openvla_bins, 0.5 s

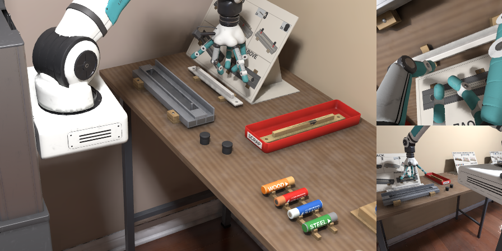R 120 -180 1969, -2 86 51, 73 -34 59, 30, tips 0 -23 147, 112 -36 130, 13 18 146, -14 19 147, -112 -36 129. Camera 1812, 2 -86 -51

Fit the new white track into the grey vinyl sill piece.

102 128 165 127 165 151 49 128 128 128 128 128 128 128 128 128 128 128 128 128 128 128
